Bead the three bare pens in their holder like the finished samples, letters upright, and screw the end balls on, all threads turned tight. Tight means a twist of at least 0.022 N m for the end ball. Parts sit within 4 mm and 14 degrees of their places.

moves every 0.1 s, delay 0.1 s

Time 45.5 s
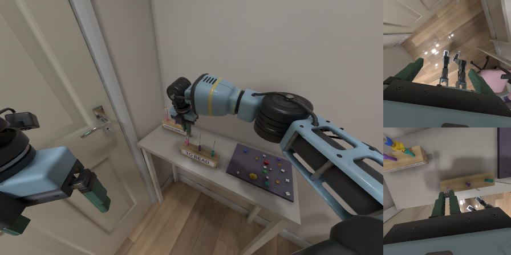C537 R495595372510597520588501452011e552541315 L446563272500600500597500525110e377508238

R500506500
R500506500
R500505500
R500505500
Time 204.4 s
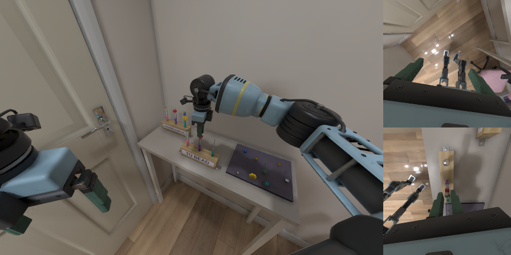C537 R510592363501600501533499595018e571547316 L446563273500600500597500525110e377508239

R500500500500477500500
R500500500500456500500
R500500500500446500500
R500500500500445500500e502496499
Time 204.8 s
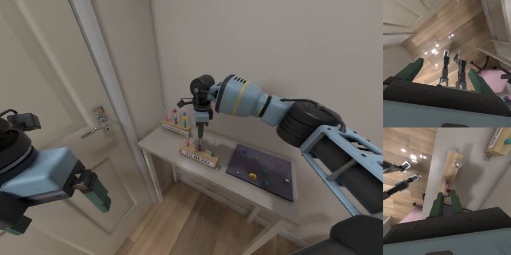C537 R510592363501600501479499598018e571547316 L446563273500600500597500525110e377508239

R500500500500444500500
R500499500500443500500
R500500500500444500500
R500500500500444500500
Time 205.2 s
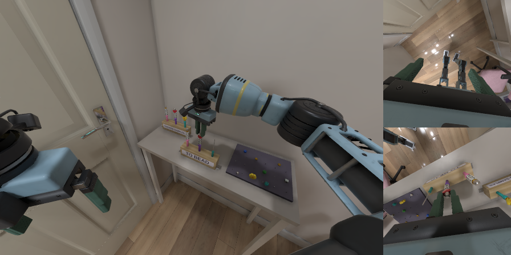C537 R510593363501600501414500551018e571546316 L446563273500600500597500525110e377508239

R500500500500444500500
R499500500500443500500
R499500500500444500500
R500500500500444500500
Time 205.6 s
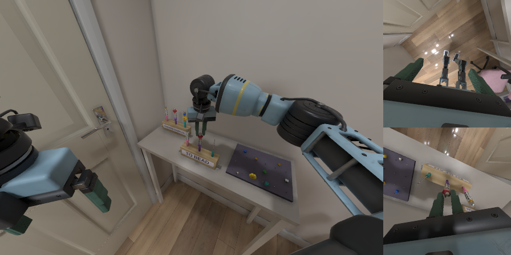C537 R510593363501600501405501470018e571546316 L446563273500600500597500525110e377508239

R500500500500444500500
R500500500500444500500
R500500500500444500500
R500500500500444500500
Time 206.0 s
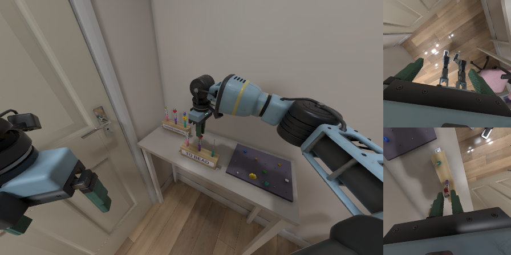C537 R510593363501600501458501409018e571546316 L446563273500600500597500525110e377508239

R500500500500444500500
R500500500500444500500
R500500500500444500500
R500500500500444500500
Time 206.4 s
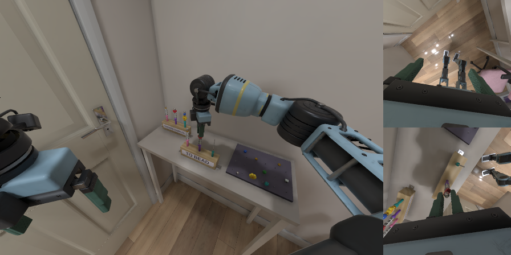C537 R510593363501600501539501408018e571546316 L446563273500600500597500525110e377508239

R500500500500444500500
R500500500500444500500e501496500
R500500500500444500500
R501499501500445500500
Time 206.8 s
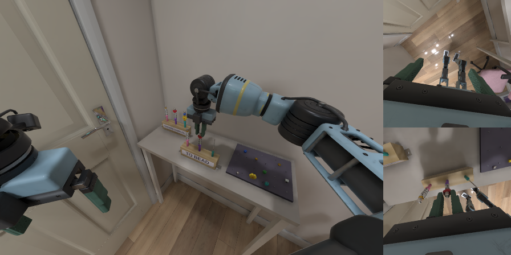C537 R510592363500600501595500467018e571545316 L446563273500600500597500525110e377508239

R500500500500445500500
R500500500500444499500
R500500500500443499500
R500500500500447500500
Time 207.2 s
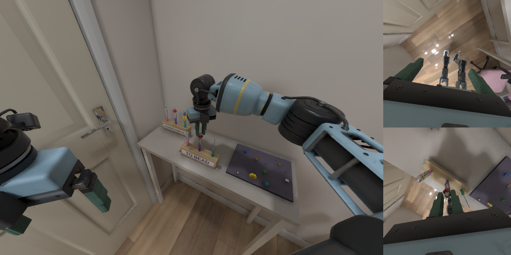C537 R510592363500600501588499548018e571545316 L446563273500600500597500525110e377508239

R500501500500467500500
R500500500500488500500
R500500500
hold
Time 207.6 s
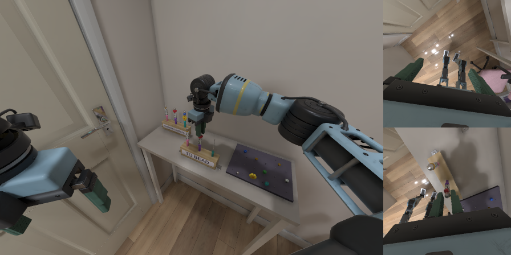C537 R510592363500600501570499572018e571545316 L446563273500600500597500525110e377508239

R500500500500501500493
hold
R500500500500500500496
hold
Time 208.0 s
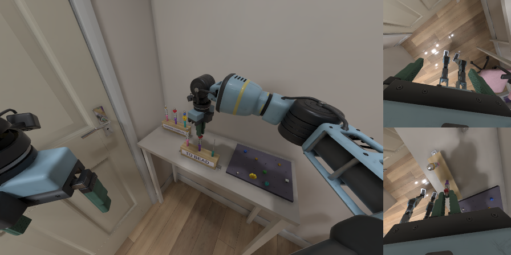C537 R510592363500600501570499571011e571545316 L446563273500600500597500525110e377508239

R500500500500503500496
R500500500500521500500
R500500500500540500500
R500500500500548500500
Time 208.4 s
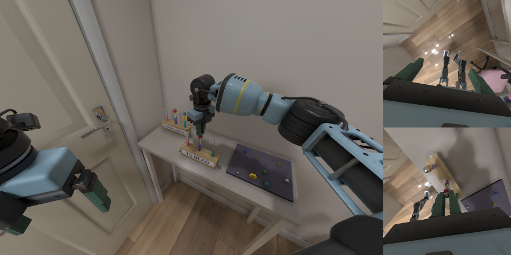C537 R510592363500600501588499547011e571545316 L446563273500600500597500525110e377508239

R500500500500549500500
R500500500500550500500
R500500500500550500500
R500500500500549500500
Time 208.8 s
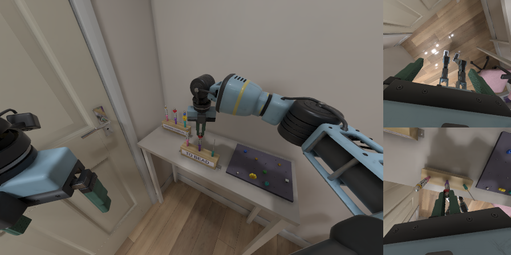C537 R510592363501600501597500476011e571545316 L446563273500600500597500525110e377508239

R500500500500546500500e500497500
R500500500500529500500
R500500500500511500500
hold
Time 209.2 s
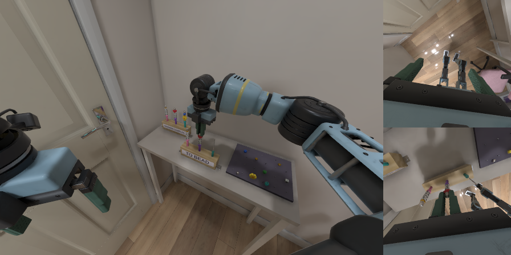C537 R510592363501600501577500436011e571545316 L446563273500600500597500525110e377508239

hold
R500500500500512501500
R500500500500524501500
R500500500500529500500
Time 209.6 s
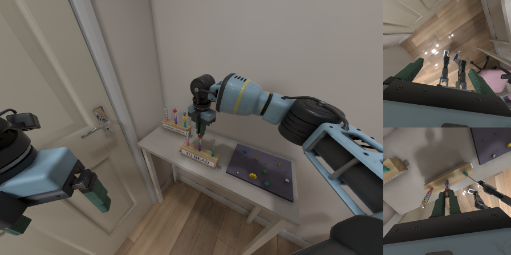C537 R511592363500600501565501424011e571545316 L446563273500600500597500525110e377508239

R500500500500529500500
R499500500500527500500
R500500500500523500500
R500500500500519500500
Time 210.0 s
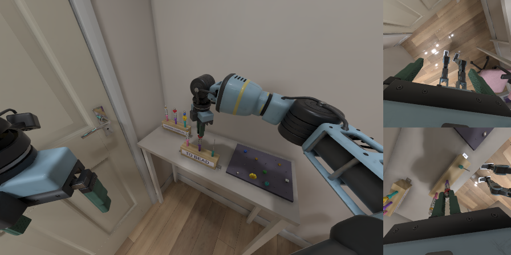C537 R510592363501600501530501405011e571545316 L446563273500600500597500525110e377508239

R500500500500515500500
R500500500500509500500
hold
hold
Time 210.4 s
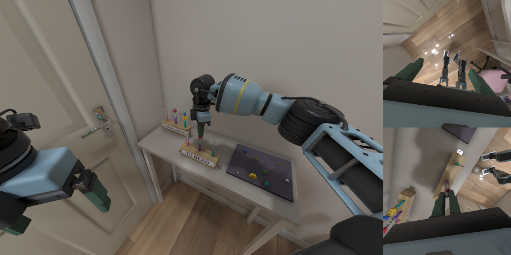C537 R510592363501600501516501401011e571545316 L446563273500600500597500525110e377508239

R500500500500500500513
hold
hold
hold
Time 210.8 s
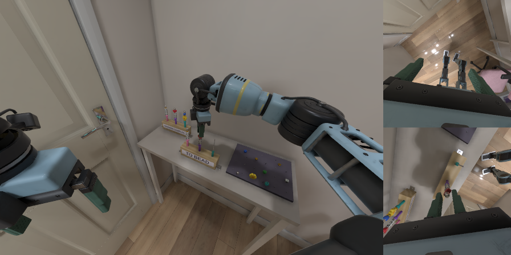C537 R510592363500600501516501401024e571545316 L446563273500600500597500525110e377508239

R500498500
R500490500
R500480500
R503470498
R507466496500499500500
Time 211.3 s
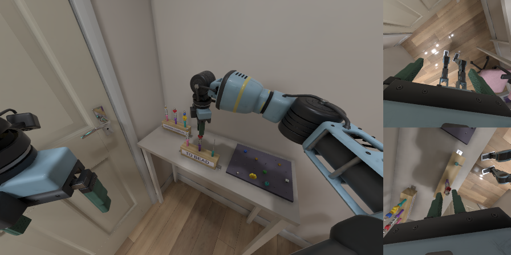C537 R511586363501600501516501401024e571541316 L446563273500600500597500525110e377508239

R515473492500494500500
R522486488500488500500
R528500486500478500500
R530511485499469500500
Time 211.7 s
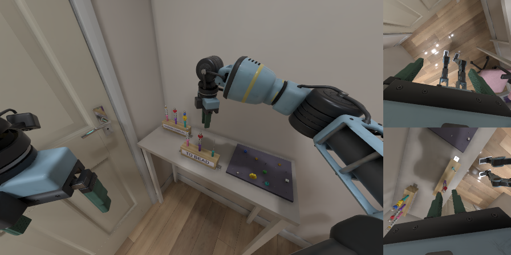C537 R518577359500600502528501404024e581539314 L446563273500600500597500525110e377508239

R534521482499466500500
R538526479499467500500
R541528477500467500500e547512481
R541529477500467500500
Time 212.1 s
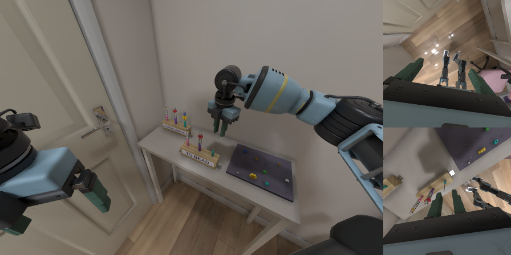C537 R533586351500600501571501429024e599545308 L446563273500600500597500525110e377508239

R541529477499468500500
R541530478499468500500
R540528478500468500500
R541529477500467499500
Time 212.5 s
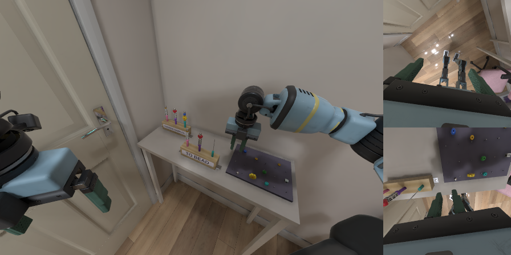C537 R551599341500600501596500471024e617550297 L446564273500600500597500525110e377508239

R541528478500468499500
R541528478499468500500
R540528478500468500500
R538527480500469500500
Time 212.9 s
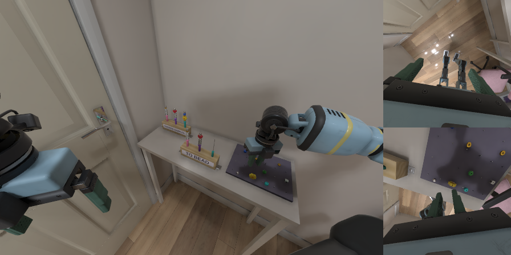C537 R568612331500600501598500518024e630553282 L446564273500600500597500525110e377508239

R529522484500475500500
R518516490500482500500
R510515495500491500500
R505515497
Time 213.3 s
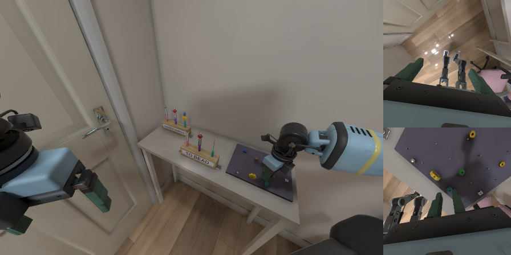C537 R579620325500600501587499550024e635553274 L446563273500600500597500525110e377508239

R503510499
hold
R500500500
hold
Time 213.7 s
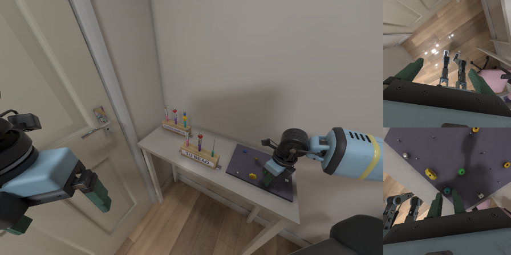C537 R580624324500600501587499550024e636553273 L446563273500600500597500525110e377508239

R500501500
R500507500
R500513500
R500515500
R500513500
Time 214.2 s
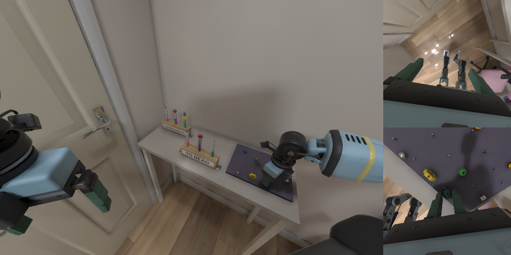C537 R580628325500600501587499550024e635555274 L446564273500600500597500525110e377508239

R499508500
hold
R500500500
hold
R500500500500500500494
R500500500
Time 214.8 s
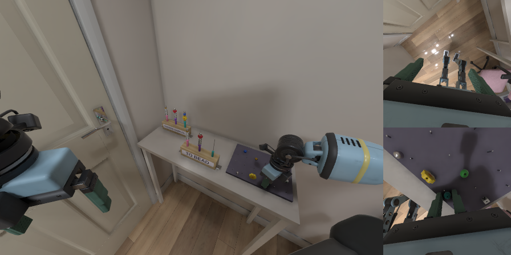C537 R580630325500600501587499550024e635555274 L446563273500600500597500525110e377508239

R500500500500500500494
R500500500500500500494
hold
R500500500500500500495
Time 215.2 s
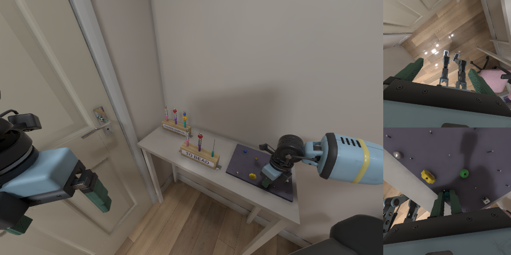C537 R580630325500600501587499550014e635555274 L446563273500600500597500525110e377508239

hold
R500500500500500500495
R500499500
R500491500
R499481501
R493474504500503500500
R485470508500507499500e494492512
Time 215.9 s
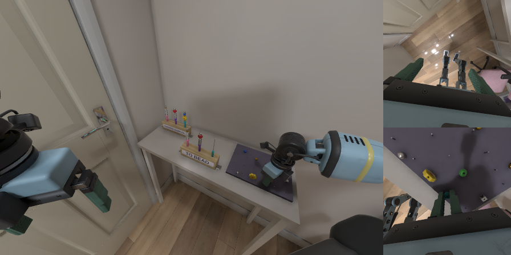C537 R579623325500600501588499548014e635554274 L446563273500600500597500525110e377508239

R474471514500513499500e485495524
R465472520500519500500e479498531
R460473521499522500500
R459473522500522500500
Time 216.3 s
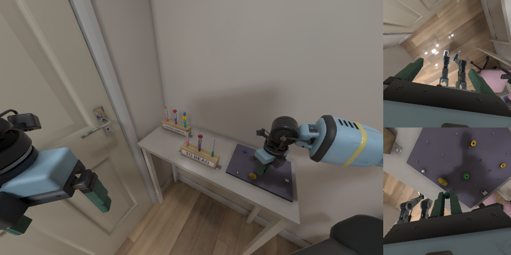C537 R567613332501600501596499529014e627552287 L446564273500600500597500525110e377508239

R460473522500521500500
R460473522500521501500
R460473522500521501500
R459473522500522500500
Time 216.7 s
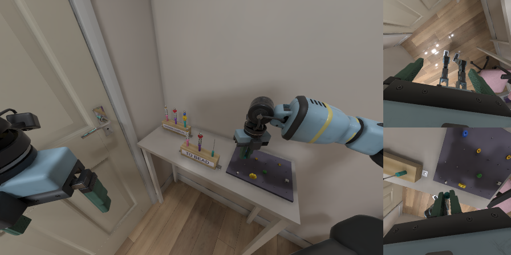C537 R550600341500600501600500497014e612549300 L446563273500600500597500525110e377508239

R459473522501522500500
R460474521501521500500
R463477520501520500500
R468484517500518500500
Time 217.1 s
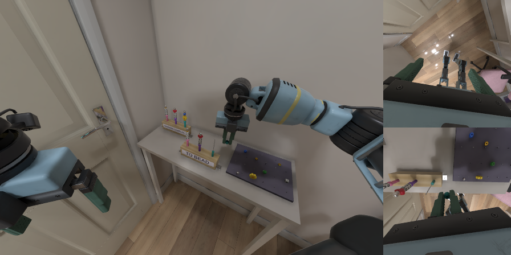C537 R533589350500600501594500465014e594545310 L446563273500600500597500525110e377508239

R481498511500511500500
R492510504e493500502
R499510501
hold
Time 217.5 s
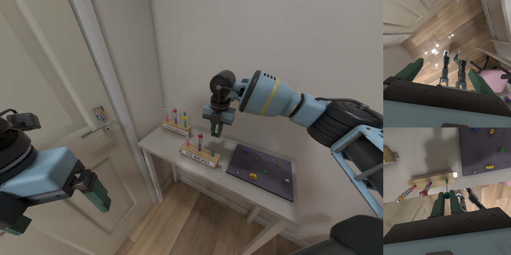C537 R526588354501600501588500453014e589544312 L446563273500600500597500525110e377507239

hold
hold
R500501500
R500503500
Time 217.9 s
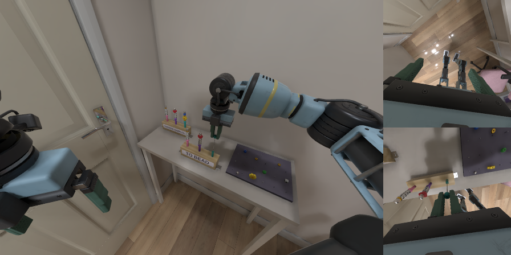C537 R526589355500600501588500453014e589545312 L446564273500600500597500525110e377508239

R500505500
R500506500
R500506500
R500505499
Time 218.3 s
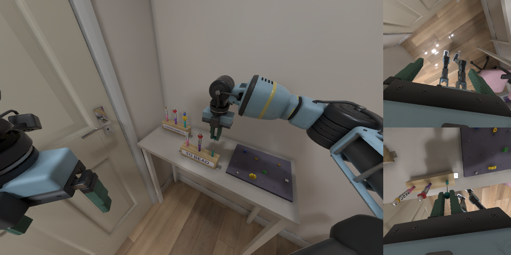C537 R525592355501600501588500453014e589546312 L446564273500600500597500525110e377508239

R500505499
R500506500
R500506500
R500506500
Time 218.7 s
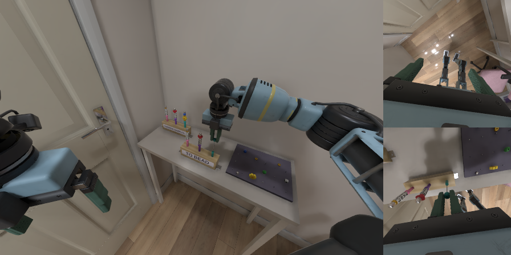C537 R526594355501600501588500453014e589547312 L446564273500600500597500525110e377508239

R500506500
R500506500
R500505500
R500505500
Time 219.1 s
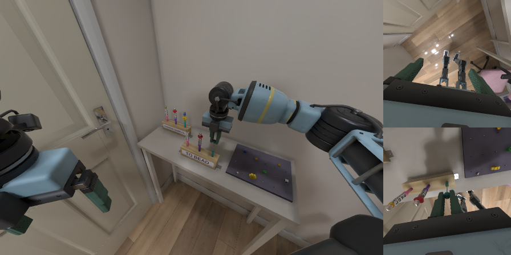C537 R525597355501600501588500453014e589548312 L446564273500600500597500525110e377508239

R500506500
R500506500
R500506500
R500506500
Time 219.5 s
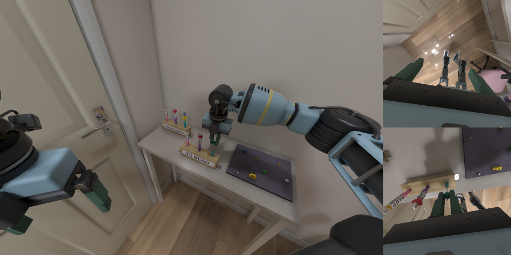C537 R525599355501600501588500453014e589549312 L446564273500600500597500525110e377508239

R500506500
R500505500
R500506500
R500506500
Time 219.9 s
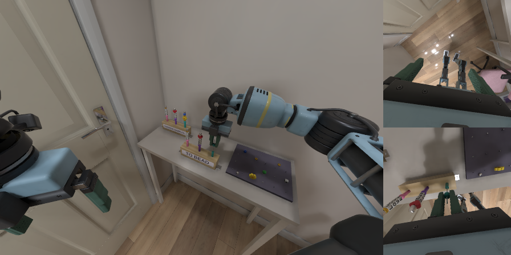C537 R525602355501600501588500453014e589551312 L446564273500600500597500525110e377508239

R500506500
R500505500
R500506500
R500506500
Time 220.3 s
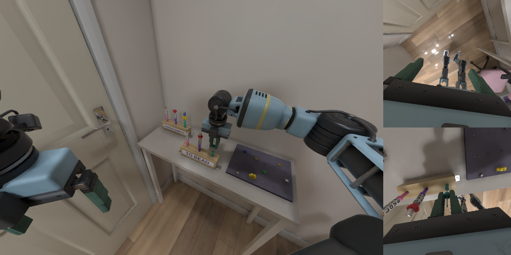C537 R525604355501600501588500453014e589552312 L446564273500600500597500525110e377508239

R500506500
R500505500
R500505500
R500505500
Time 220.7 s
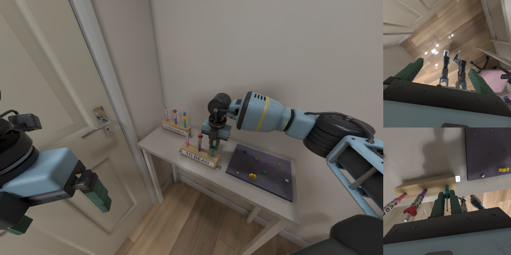C537 R526607355501600501588500453014e590553312 L446564273500600500597500525110e377508239

R500506500
R500506500
R500506500
R499505500
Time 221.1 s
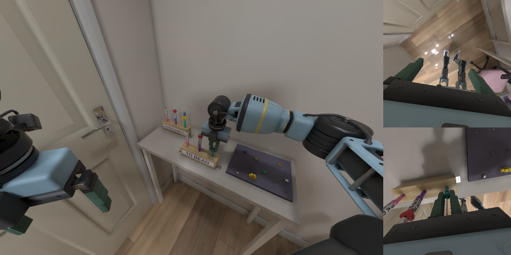C537 R526609355501600501588500453014e590554312 L446564273500600500597500525110e377508239

R500505500
R500503500
hold
R500500500
hold
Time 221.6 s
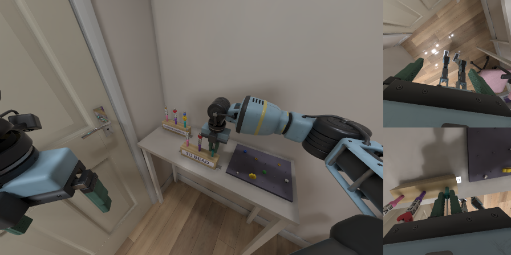C537 R525610355501600501588500453014e589555312 L446564273500600500597500525110e377508239

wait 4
R500500500500500500510
R500500500500500500509
hold
hold
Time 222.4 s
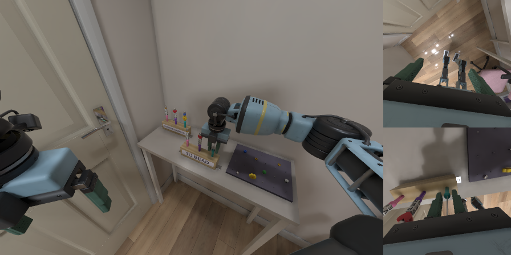C537 R525610355501600501588500453023e589555312 L446564273500600500597500525110e377508239

R500494500
R500485500
R500473500
R500465500
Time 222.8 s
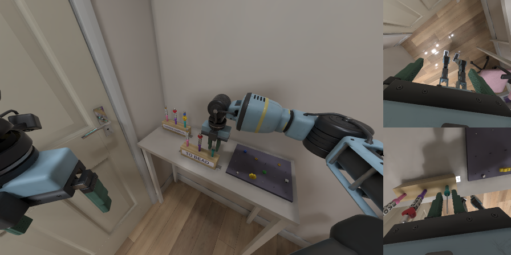C537 R525604355501600501588500453023e589552312 L446564273500600500597500525110e377508239

R501460500
R502460500
R512472501
R529495503
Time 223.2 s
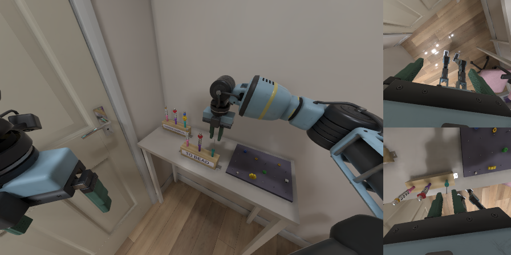C537 R527589355500600501588500453023e590545312 L446564273500600500597500525110e377508239

R542514504500501500500
R547525504
R548529504500501500500
R548529504500501500500
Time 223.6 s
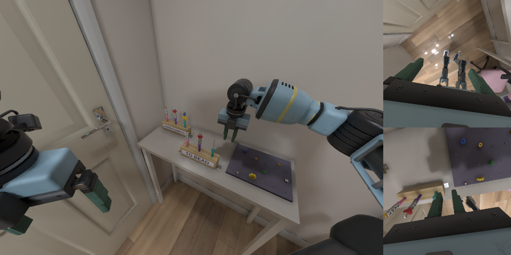C537 R547597356500600501588500452023e604550305 L446564273500600500597500525110e377508239

R547529504500501500500
R547529504e525507482
R547529504500501500500e523505482
R547529504
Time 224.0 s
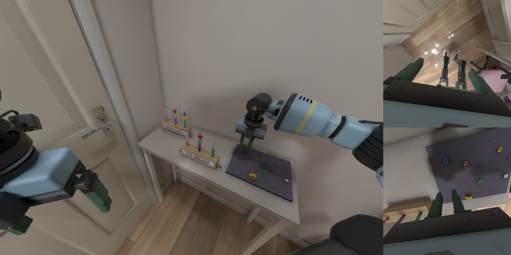C537 R567610358500600501587500451023e615553298 L446564273500600500597500525110e377508239

R543528503500501500500
R535523503
R524520503
R513519501
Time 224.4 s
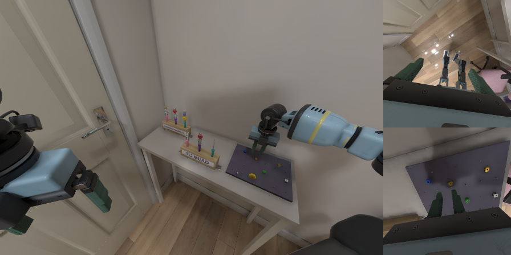C537 R583621359500600501587500450023e621556292 L446564273500600500597500525110e377508239

R505514501
R502506500
hold
hold
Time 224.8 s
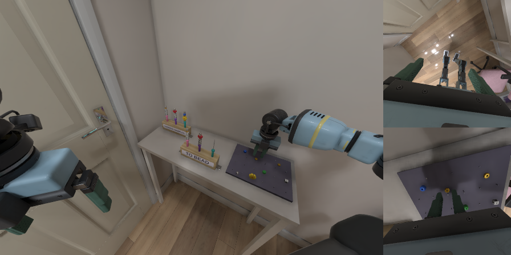C537 R584624359500600501587500450023e621557292 L446564273500600500597500525110e377508239

hold
R500507500
R500515500
R500517500
R499514500
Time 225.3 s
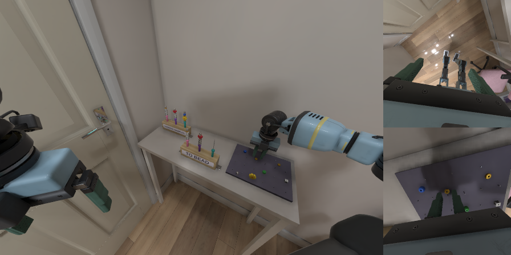C537 R584629359500600501587500450023e620559293 L446564273500600500597500525110e377508239

R499509500
hold
R501500500500501500500
hold
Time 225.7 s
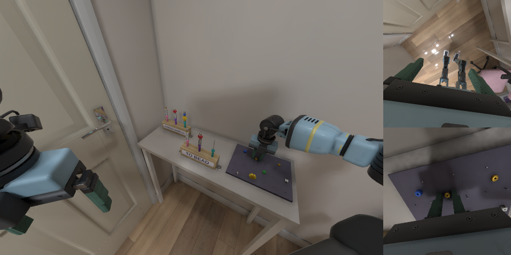C537 R584631359500600501587500450023e620560293 L446564273500600500597500525110e377508239

hold
R500500501500500500494
hold
R500500500500500500494
